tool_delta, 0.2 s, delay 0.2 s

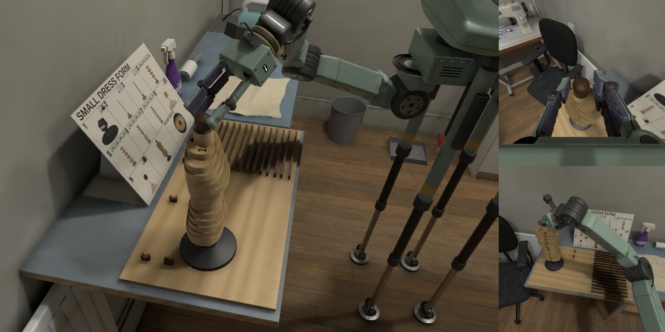R -60 367 569, -59 56 -58, -70 0 71, 39. Base. Camera 756, 3 65 76, 100 -4 0

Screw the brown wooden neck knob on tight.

R502505501559501462500 B500500500
